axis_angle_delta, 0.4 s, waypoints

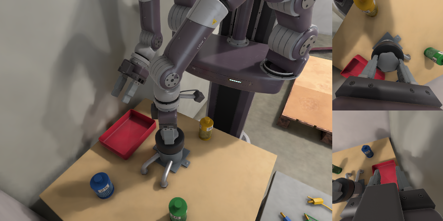R 419 -242 180, 78 -11 -62, -14 -99 0, 44. L 439 -33 134, 1 0 -100, 84 55 1, 54. Base. Camera 758 195 625, -57 -42 -71, -54 84 -5

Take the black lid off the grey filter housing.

right position: 0.0 0.0 0.0; rotation: -0.98 -0.18 -0.08 0.1
left position: -0.1 0.2 0.1; rotation: -0.02 0.01 1.00 52.3; gripper: 4.4
base: 0.0 0.0 0.0
